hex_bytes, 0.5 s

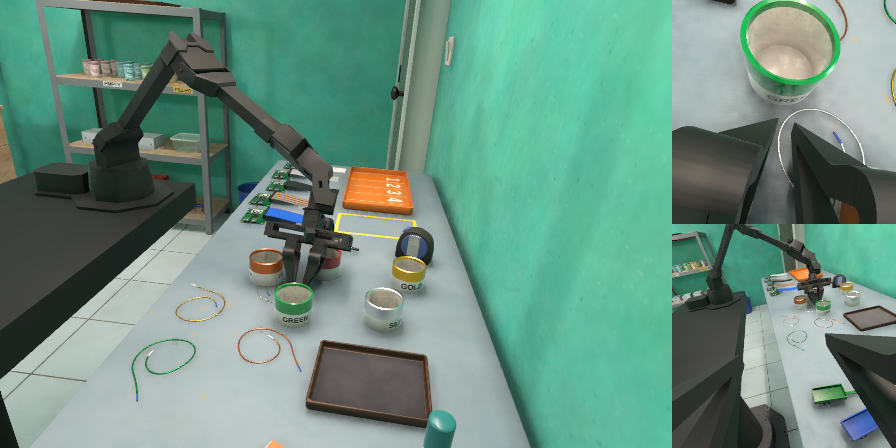R -303 186 158, 24 29 93, 97 -9 -22, 66. L -38 390 608, -14 83 -54, -97 -1 23, 12. Camera 407, 3 40 91, 100 -7 0

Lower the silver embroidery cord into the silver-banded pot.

8008008008008008000007E27E084082780B821DEF
